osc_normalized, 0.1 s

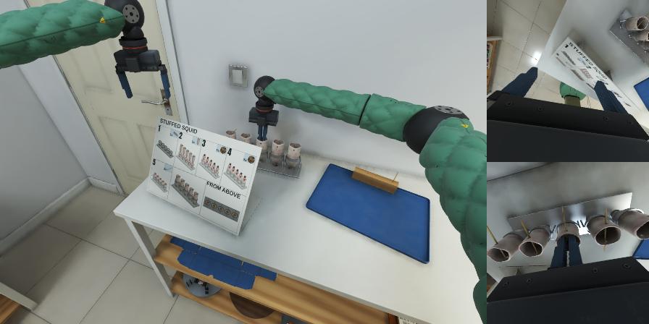R 923 -79 139, 0 0 -100, -31 -95 0, 6. L 806 300 374, 0 0 -100, 0 -100 0, 110. Base. Camera 153 3 633, 77 0 -63, 0 -100 0

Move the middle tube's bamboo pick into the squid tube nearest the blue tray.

[-0.001, -0.001, -0.004, 0.000, 0.000, 0.000, 0.85, 0.000, 0.000, 0.000, 0.000, 0.000, 0.000, -1.00, 0.000, 0.000, 0.000]
